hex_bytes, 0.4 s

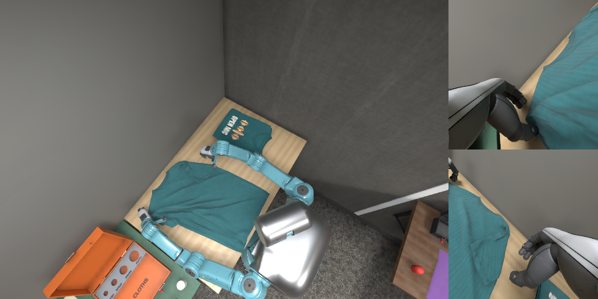R -110 1195 500, 7 100 -5, -85 9 53, 37, tips 15 21 124, 21 73 125, 5 73 125. L -479 1366 202, -10 99 10, 72 14 -68, 48, tips 15 -15 124, 21 -78 125, 4 -78 125. Base. Camera 1385, -2 91 42, 100 2 0

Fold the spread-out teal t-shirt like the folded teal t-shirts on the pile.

8008008008008008009C58008008008008008008008008007F87F77BE8008008007E480080080080180C80C800800800800800800
